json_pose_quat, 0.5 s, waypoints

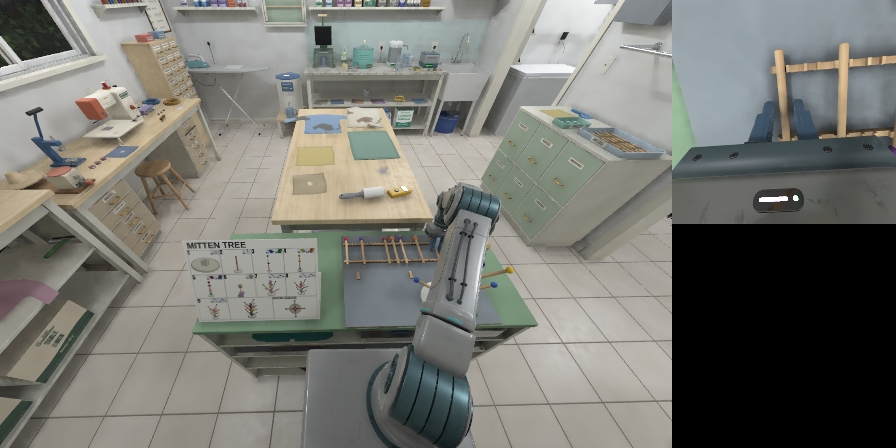R 593 -287 835, -27 -1 -96, -2 100 -1, 24. Base. Camera 4 149 1604, 69 -1 -72, -1 -100 0
{"arm": {"position": [0.593, -0.287, 0.835], "rotation": [0.134, 0.007, -0.991, 0.005], "gripper": 0.024}, "base": [0.000, 0.000, 0.000]}

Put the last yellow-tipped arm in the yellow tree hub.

{"arm": {"position": [0.593, -0.287, 0.839], "rotation": [0.133, 0.007, -0.991, 0.005], "gripper": 0.000}}
